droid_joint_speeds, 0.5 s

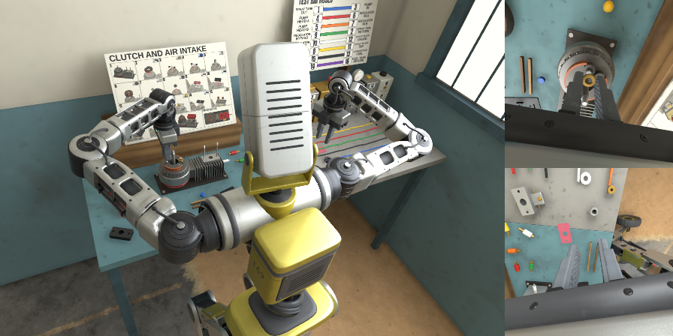R joints 98 91 -69 125 -73 113 -68, 286 -376 977, 0 0 -100, -96 -26 0, 26. L joints 101 27 -97 86 -80 89 -36, 489 107 897, 0 0 -100, 100 -6 0, 17. Torso joints 305. Base. Camera -381 362 1696, 60 -42 -68, -49 -87 10

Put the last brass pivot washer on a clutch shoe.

[0.00, 0.00, 0.00, 0.00, 0.00, 0.00, 0.00, 0.77, -0.03, 0.00, -0.02, 0.01, -0.03, -0.04, 0.01, 1.00, 0.000, 0.000, 0.000, 0.000]
